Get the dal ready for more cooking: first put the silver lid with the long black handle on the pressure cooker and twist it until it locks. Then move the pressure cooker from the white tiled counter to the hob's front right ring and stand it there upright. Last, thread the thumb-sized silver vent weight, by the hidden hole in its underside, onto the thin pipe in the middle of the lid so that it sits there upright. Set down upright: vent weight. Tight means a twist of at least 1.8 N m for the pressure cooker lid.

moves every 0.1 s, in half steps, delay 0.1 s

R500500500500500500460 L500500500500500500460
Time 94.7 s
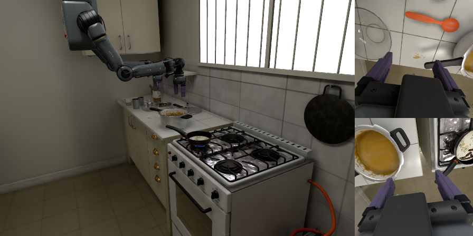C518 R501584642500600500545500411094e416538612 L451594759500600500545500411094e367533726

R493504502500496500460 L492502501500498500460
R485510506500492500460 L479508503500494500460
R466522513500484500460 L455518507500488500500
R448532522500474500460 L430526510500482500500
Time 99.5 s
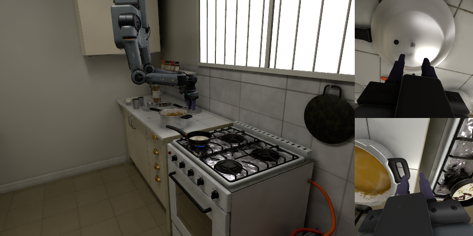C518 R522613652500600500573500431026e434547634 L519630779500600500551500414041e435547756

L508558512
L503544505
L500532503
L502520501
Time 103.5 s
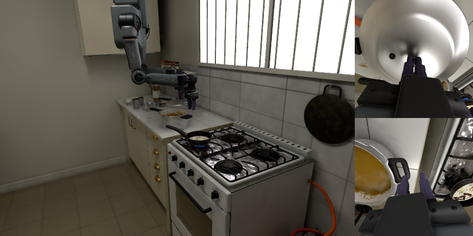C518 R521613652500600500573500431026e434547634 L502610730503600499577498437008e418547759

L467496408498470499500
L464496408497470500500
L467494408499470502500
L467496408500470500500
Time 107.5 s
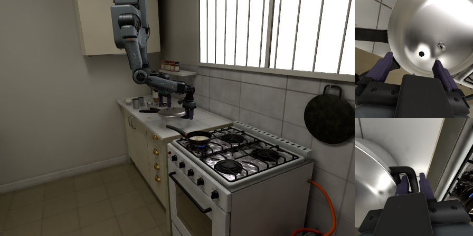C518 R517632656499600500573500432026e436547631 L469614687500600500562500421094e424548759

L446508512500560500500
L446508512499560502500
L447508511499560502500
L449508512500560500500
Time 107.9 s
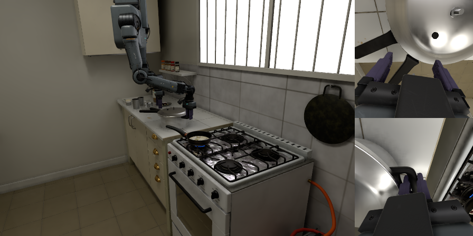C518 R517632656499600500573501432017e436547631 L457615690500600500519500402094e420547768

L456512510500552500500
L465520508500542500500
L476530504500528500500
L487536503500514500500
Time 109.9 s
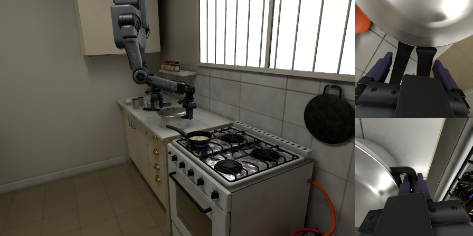C518 R517632656499600500573501432017e436547632 L454625707500600500442500419094e412542782

R503508497498500499500 L523500529501522498500
L518500522503514500500
R503508500 L510500516503508500500
hold
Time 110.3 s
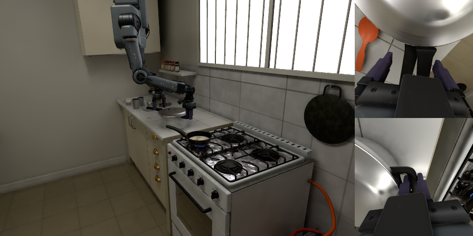C518 R517632656499600500572500431017e436547631 L458625711500600500431500428094e410542784

hold
L501506506
L499512504
L499522502
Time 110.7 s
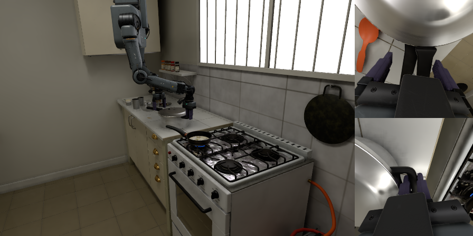C518 R517632656499600499572500431017e436547631 L457626712500600500431500428094e411542784

L498530499500500500460
L500526497500500500460
L502524501501498498460
L504512501501496498500
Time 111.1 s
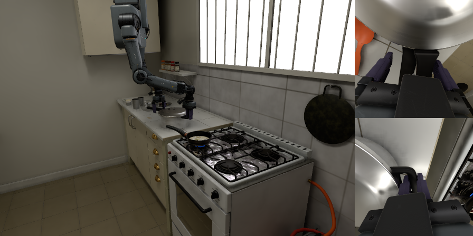C518 R517632656499600499572500431017e436547631 L457631712499600500431500428094e411542782

L502502501500496500500
L506500505500496500460
L509500508500496500460
L501500498500496500460
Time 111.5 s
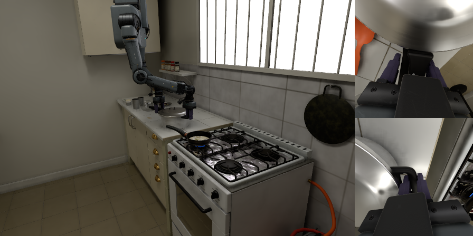C518 R517632656499600499573500431017e436547631 L457632712500600500432500426057e412542782

L500500497500498500460
L501500496500498500460
L500498497500498500460
L500498497500498500460
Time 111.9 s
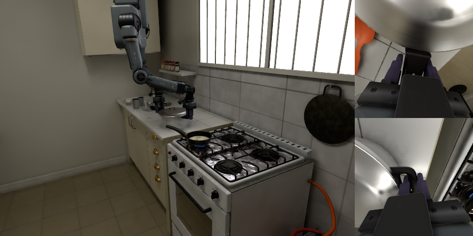C518 R518632656500600500573500431017e436547631 L457632712500600501433500426049e412542782

hold
hold
hold
hold
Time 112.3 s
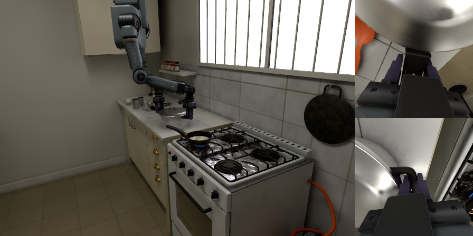C518 R518632656500600500573500431017e436547631 L457632712500600501433500426049e412542782

hold
hold
hold
hold
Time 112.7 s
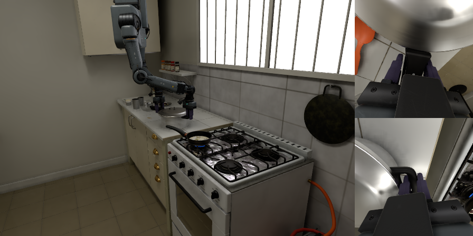C518 R518632656500600500573500431017e436547631 L457632712500600501433500426049e412542782

hold
hold
hold
hold
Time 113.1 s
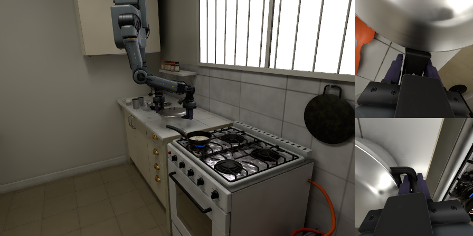C518 R518632656500600500573500431017e436547631 L457632712500600501433500426049e412542782

hold
hold
hold
hold
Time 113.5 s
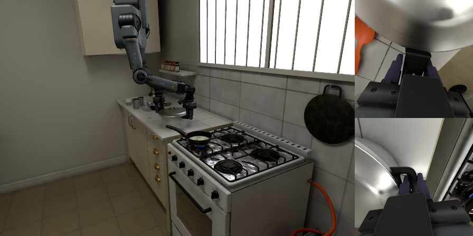C518 R518632656500600500573500431017e436547631 L457632712500600501433500426049e412542782

hold
hold
hold
hold
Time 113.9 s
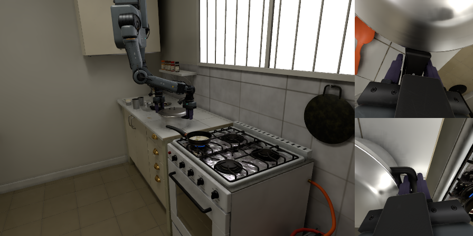C518 R518632656500600500573500431017e436547631 L457632712500600501433500426049e412542782

hold
hold
hold
hold
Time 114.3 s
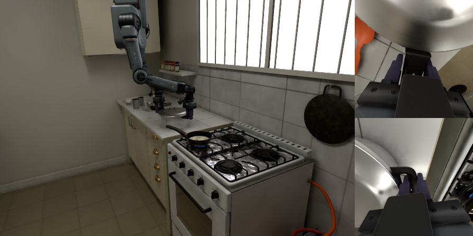C518 R518632656500600500573500431017e436547631 L457632712500600501433500426049e412542782

hold
hold
hold
hold
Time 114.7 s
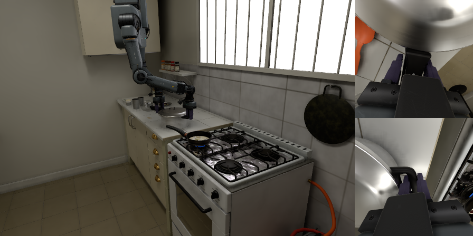C518 R518632656500600500573500431017e436547631 L457632712500600501433500426049e412542782

hold
hold
hold
hold
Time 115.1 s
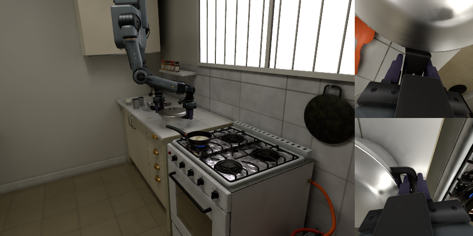C518 R518632656500600500573500431017e436547631 L457632712500600501433500426049e412542782

hold
hold
hold
hold
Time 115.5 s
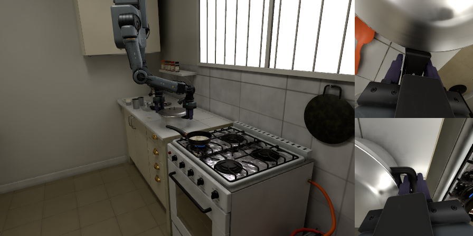C518 R518632656500600500573500431017e436547631 L457632712500600501433500426049e412542782

hold
R498500499 L501492498
R498492499 L501484498
R498476499 L501468498
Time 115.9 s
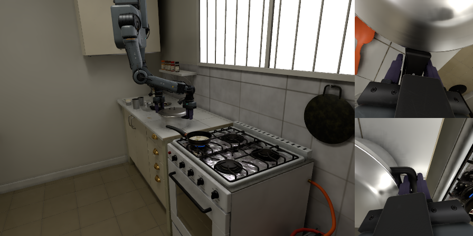C518 R518632656500600500573500431017e436547631 L457632712500600501433500426049e412542782

R500454500 L503450497
R506436499 L505436497
R506426499 L507428498
R504422501 L507422498
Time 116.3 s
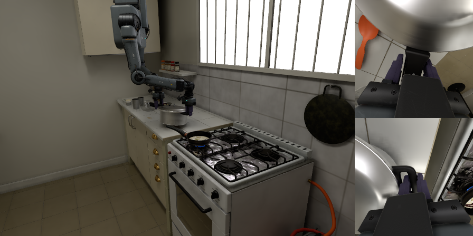C518 R517623656500600500573500431017e433547632 L457622712499600501433500426048e410542784

R504410501 L506410499
R504412501 L507412501
R504422501 L507422498
R501438498 L504438498
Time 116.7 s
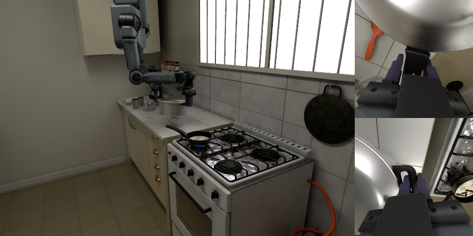C518 R517606656500600500573500431017e430548635 L457605712499600501433500426048e407540785

R502448501 L504448498
R502464501 L504462498498500499500
R503474503 L504472498
R503482500
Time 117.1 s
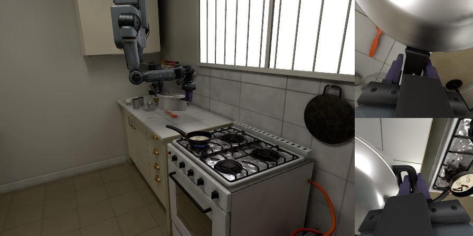C518 R517597656500600500573500431017e429548638 L457597712499600501433500425047e405540786

hold
L504490498
L504488498
hold
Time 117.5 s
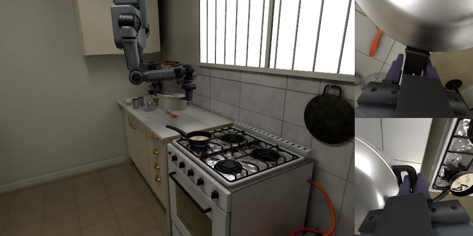C518 R517596656500600500573500431017e429548638 L457597712499600501433500425047e405540786

B501497500
B503492500
B506486500
B510481500
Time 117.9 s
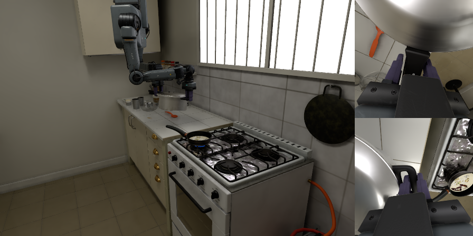C518 R518597654500600500573500431017e430548636 L457596710499600501433500425047e406540784

B513475500
B514470500
B516465500
B519461500
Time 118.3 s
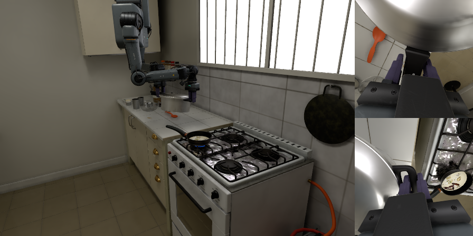C518 R524597642500600500573500431017e435548626 L463596698499600501433500425047e411540773

R503490500 B521457500
B523453499
B525449499
B526446500
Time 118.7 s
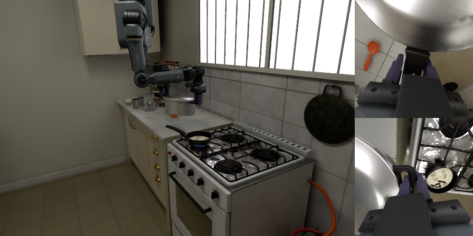C518 R533597621500600500573500431017e444548606 L472596678499600501433500426047e420540754

B527443500
B529441500
B530439500
B530437499
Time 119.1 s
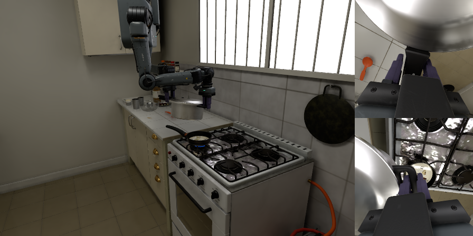C518 R545597595500600500573500431017e455548581 L484597651499600501433500426047e431540729

B531436499
B531436500
B531436500
B531436500
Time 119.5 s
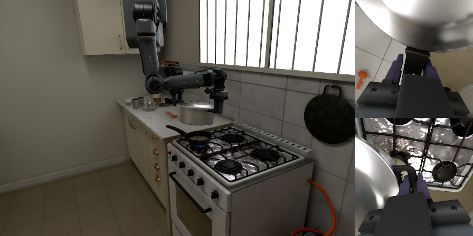C518 R558597566500600500573500431017e468548552 L498596622499600501433500426047e445540700

B530437499
B530439499
B529441500
B527443500
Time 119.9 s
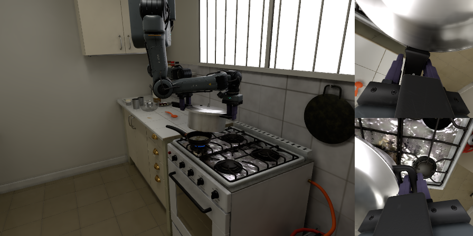C518 R571597537500600500572500431017e481548523 L510597594499600500433500426047e458540671

B526446500
B525450500
B523453500
B520457499
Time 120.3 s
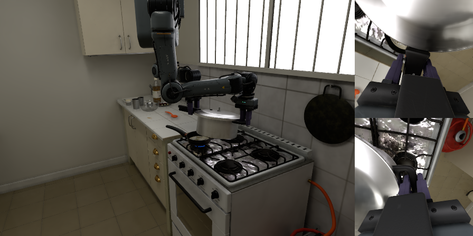C518 R582597513500600500572500431017e493548499 L522596570499600500433500426047e469540647

L503490500 B518461499
B517466500
B515471500
B512476500
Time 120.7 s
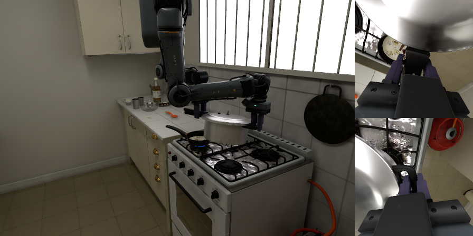C518 R589597496500600500572500431017e500548481 L529597553499600500433500426047e477540629

B509482500
B506487500
B503492500
hold
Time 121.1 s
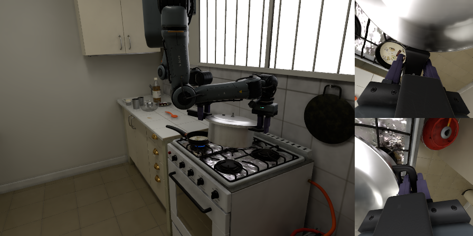C518 R593596488500600500572500431017e505548471 L533597545499600500433500426047e481540619

hold
hold
hold
hold
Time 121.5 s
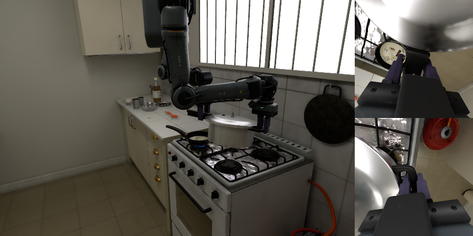C518 R593597489500600500572500431017e505548472 L532597546499600500433500426047e481540619

R503498503500500500500 L503498503500500500500
R503510505 L503510505
R504526508 L505526507
R507540511 L507540511
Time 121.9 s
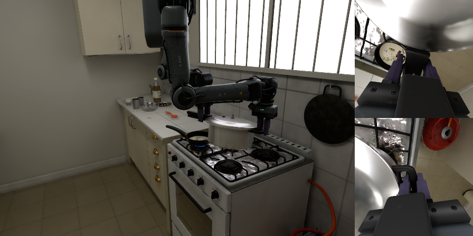C518 R593601490501600500572499431017e505548470 L533601546499600501433500426047e481539619

R507552514 L508548512
R507554514 L505550512
R505548509 L507546511
R505538507 L506536508
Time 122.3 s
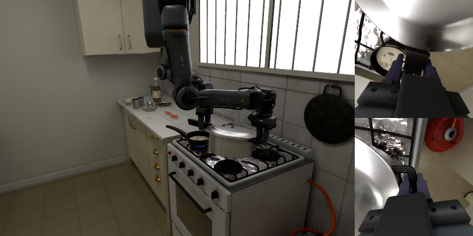C518 R594613492501600500572500431017e507547468 L533613549498600501433499426047e480539619

R502526501 L503522503
R498514499 L500512497
R495506493 L495506493
R494508492 L497506495
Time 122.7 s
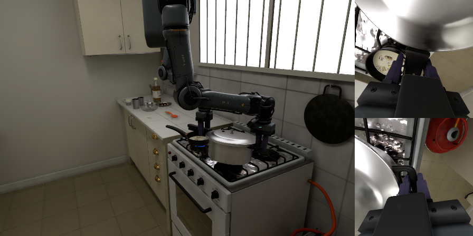C518 R593620492501600500572499431017e509547466 L533620549500600502433501426048e484540620

R495510491 L495516491
R492508491 L493514489
R495502493 L495506493
R497500495 L495504493
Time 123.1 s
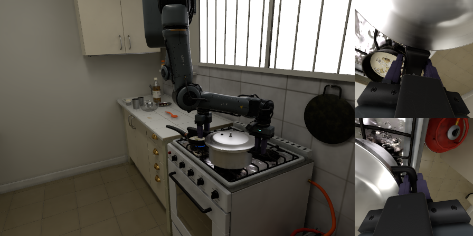C518 R592623491501600500572499430017e508547465 L532623548500600502432502426049e487541620

hold
hold
hold
hold
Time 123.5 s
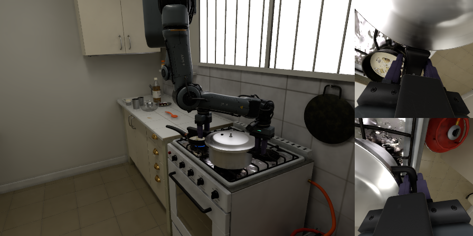C518 R592623491501600500572500430017e508547465 L532623548500600502432502426049e487541620

hold
hold
hold
hold
